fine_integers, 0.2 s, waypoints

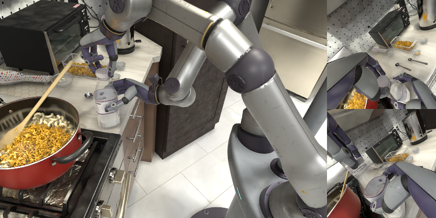R 593 -100 95, 87 35 -35, 38 -93 0, 62, tips 17 8 137, 26 87 138, 5 87 138, -15 87 134. L 592 -100 208, -1 -1 -100, -87 49 0, 33, tips 17 -24 137, 24 -73 138, 5 -74 137, -11 -28 71. Camera 432 522 579, -3 -77 -64, -100 0 6
59265,-9987,9454,-23709,-4683,-16461,6210,1731,831,13694,2570,8669,13804,550,8713,13795,-1499,8666,13372,59249,-10030,20775,15748,-27059,134,3336,1696,-2389,13678,2441,-7303,13804,550,-7448,13744,-1099,-2767,7072

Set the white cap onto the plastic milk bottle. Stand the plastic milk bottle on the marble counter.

59264,-10011,9458,-23694,-4683,-16448,4724,1736,1762,13686,2571,8369,13789,550,8287,13758,-1497,8544,13357,59245,-10026,20675,14308,-27842,125,1845,1723,-4641,13092,2431,-6200,13508,450,-6517,13421,-1087,-2768,7141
